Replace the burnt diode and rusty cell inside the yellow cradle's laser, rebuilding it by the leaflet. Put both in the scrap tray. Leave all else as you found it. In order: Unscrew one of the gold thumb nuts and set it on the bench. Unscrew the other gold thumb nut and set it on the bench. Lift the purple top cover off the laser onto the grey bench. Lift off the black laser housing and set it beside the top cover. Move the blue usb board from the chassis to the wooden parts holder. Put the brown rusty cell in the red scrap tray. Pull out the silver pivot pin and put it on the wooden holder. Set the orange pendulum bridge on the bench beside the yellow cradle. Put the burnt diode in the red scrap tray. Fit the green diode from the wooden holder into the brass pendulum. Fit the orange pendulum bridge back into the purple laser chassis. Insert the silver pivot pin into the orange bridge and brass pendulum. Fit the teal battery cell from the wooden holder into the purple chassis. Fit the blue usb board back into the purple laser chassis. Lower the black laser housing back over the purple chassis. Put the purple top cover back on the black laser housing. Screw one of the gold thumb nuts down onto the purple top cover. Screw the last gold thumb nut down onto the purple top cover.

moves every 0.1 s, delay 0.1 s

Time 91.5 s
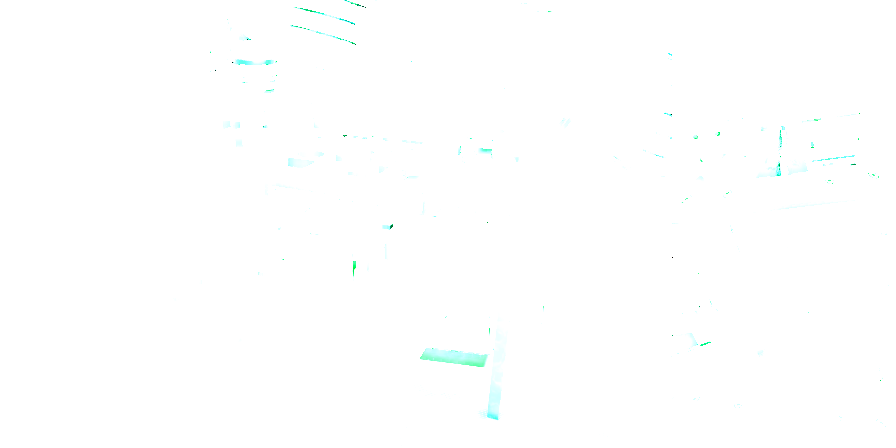C521 R576561526500600500578500562128e648505546 L469585482500600499542500591017e497513413

hold
L500498500
L500495500
L500489500
L501481500
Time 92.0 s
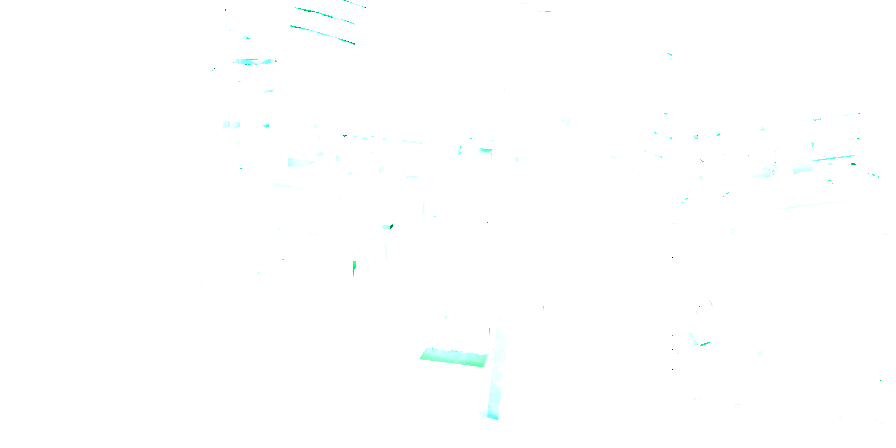C521 R576561526500600500578500562128e648505546 L469584482500600500541500591017e497513412

L505475498500498500508
L513475493500495500500
L523478486500492500500e502486478
L533484479500488500500
L541489474500485500500
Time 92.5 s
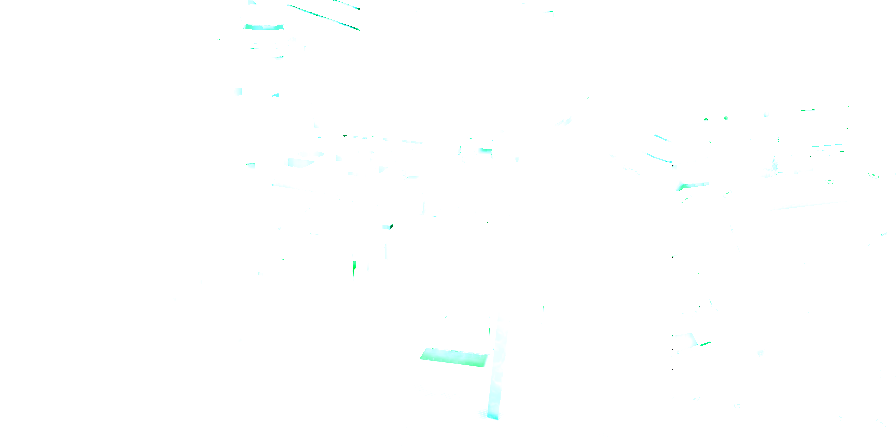C521 R576561526500600500578500562128e648505546 L475572479500600500535500594025e498508407

L545491472500484499500
L547492471500483499500e503497468
L547492471499483499500e504498471
L546493471499483499500e505499474
L544496473499484499500e504501477
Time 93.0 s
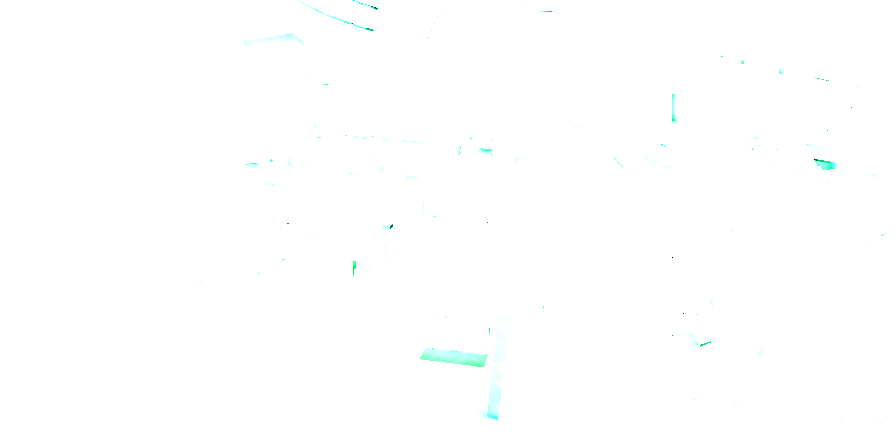C521 R576561526500600500578500562128e648505546 L499567463499600501505500600025e499506388

L538502477500486498500e503503482
L528511483500490498500
L517520489499494499500
L508526495499497499500
L503525499
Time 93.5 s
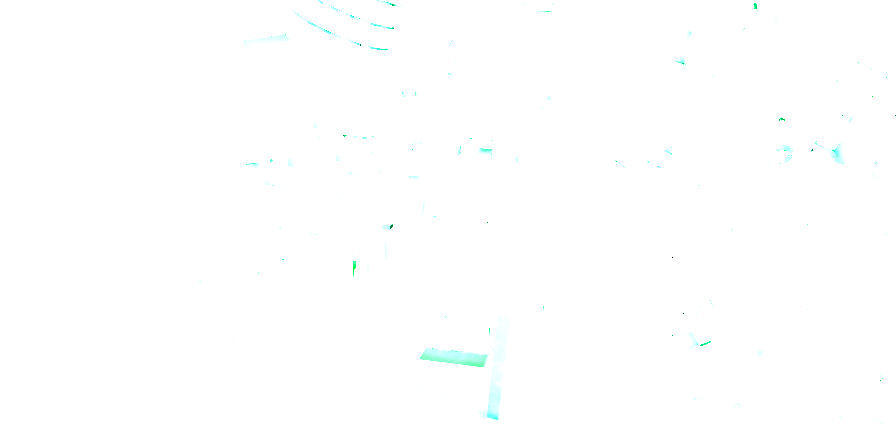C521 R576561525500600500578500563128e648505546 L517570452499600500483500598025e500508379

L500519500
L500513500
L500508500
L500504501
hold
